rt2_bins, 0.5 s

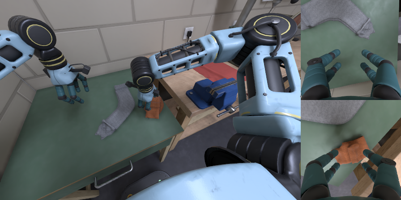R 434 -161 237, 24 -19 -95, 66 -68 31, 56, tips 19 -36 131, 19 36 131, -19 36 131, -19 -36 131. L 512 115 322, 0 1 -100, -95 33 0, 49, tips 18 32 131, 19 -32 131, -19 -33 131, -19 33 131. Base. Head -24 49. Camera 125 -32 627, 60 -27 -75, -41 -91 0

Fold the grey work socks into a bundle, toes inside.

0 136 147 130 154 151 43 126 128 128 128 128 128 128 128 128 128 128 128 128 128 128 128 128 128 128 143 128 128 128 128 128 128 128 128 128 128 128 128 128 128 128 128 128
